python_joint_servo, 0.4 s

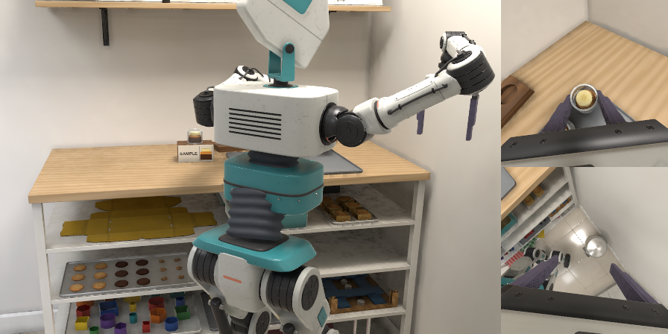R joints 2 119 19 108 125 -98 25, 340 -399 234, 0 0 -100, 0 -100 0, 128. L joints 103 17 -123 58 -97 47 57, 755 184 52, 61 7 -79, 11 -99 0, 59. Torso joints 315. Base. Camera -1274 -777 560, 81 53 -27, 55 -84 1
right.servo_j([0.027, 2.085, 0.329, 1.878, 2.174, -1.715, 0.432])
right.gripper.move(0.128)
left.servo_j([1.791, 0.294, -2.139, 1.019, -1.685, 0.821, 1.002])
left.gripper.move(0.059)
torso.move(0.315)
base.move(0.000, 0.000, 0.000)

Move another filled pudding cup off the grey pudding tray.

left.servo_j([1.801, 0.437, -2.098, 0.995, -1.623, 0.811, 0.795])
left.gripper.move(0.051)
